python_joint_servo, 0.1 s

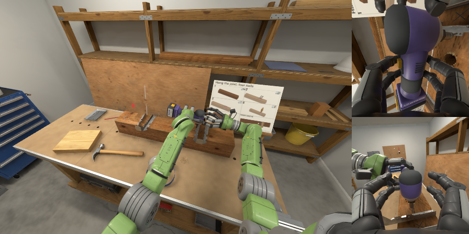R joints 27 18 47 36 129 -106 47, 672 -214 277, 47 88 11, 88 -46 -7, 76, tips 18 -46 147, 18 46 146, -18 46 146, -18 -46 147. L joints -31 7 71 38 -2 -61 30, 716 -118 260, 87 -25 -42, -38 19 -90, 44, tips 19 38 146, 18 -22 145, -18 -24 145, -18 32 146. Torso joints 751. Base. Camera 123 -7 710, 78 -4 -62, -5 -100 0
right.servo_j([0.463, 0.312, 0.813, 0.621, 2.258, -1.851, 0.828])
right.gripper.move(0.076)
right.move_thumb(0.018, -0.046, 0.147)
right.move_index(0.018, 0.046, 0.146)
right.move_middle(-0.018, 0.046, 0.146)
right.move_ring(-0.018, -0.046, 0.147)
left.servo_j([-0.549, 0.117, 1.232, 0.669, -0.029, -1.070, 0.523])
left.gripper.move(0.044)
left.move_thumb(0.019, 0.038, 0.146)
left.move_index(0.018, -0.022, 0.145)
left.move_middle(-0.018, -0.024, 0.145)
left.move_ring(-0.018, 0.032, 0.146)
torso.move(0.751)
base.move(0.000, 0.000, 0.000)

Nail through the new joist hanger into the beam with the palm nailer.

right.servo_j([0.459, 0.310, 0.815, 0.623, 2.253, -1.843, 0.826])
right.move_thumb(0.018, -0.047, 0.147)
left.servo_j([-0.549, 0.114, 1.241, 0.672, -0.025, -1.080, 0.524])
left.gripper.move(0.030)
left.move_thumb(0.019, 0.007, 0.137)
left.move_index(0.017, 0.009, 0.131)
left.move_middle(-0.019, 0.011, 0.128)
left.move_ring(-0.019, -0.013, 0.126)
